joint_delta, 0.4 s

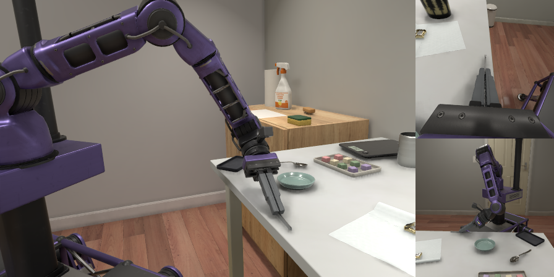R joints -31 65 22 86 98 -77 148, 534 239 760, 53 -63 -57, -76 -65 1, 2. Torso joints 64. Camera 714 -341 1063, -50 84 -23, 87 50 -6

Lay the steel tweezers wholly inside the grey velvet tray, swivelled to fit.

R492430511589457530492498
